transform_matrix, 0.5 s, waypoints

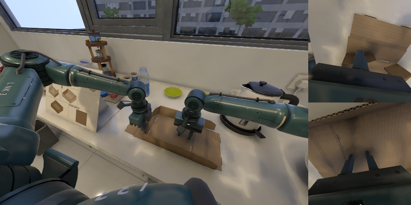R 426 -6 15, 1 0 -100, 7 100 0, 36. L 384 187 31, 0 -4 -100, 100 -6 0, 0. Base. Head 20 38. Camera 109 30 438, 74 27 -62, 35 -94 0
right matrix: -0.998 0.066 0.011 0.426 0.066 0.998 0.001 -0.006 -0.011 0.002 -1.000 0.015; gripper: 0.036
left matrix: 0.060 0.998 -0.001 0.384 0.997 -0.060 -0.043 0.187 -0.043 0.001 -0.999 0.031; gripper: 0.000
base: 0.000 0.000 0.000
head: 0.353 0.671

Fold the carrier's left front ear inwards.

right matrix: -0.998 0.065 0.007 0.425 0.065 0.998 0.003 -0.007 -0.007 0.003 -1.000 0.006
left matrix: 0.060 0.998 -0.001 0.367 0.990 -0.059 -0.127 0.127 -0.127 0.006 -0.992 0.031
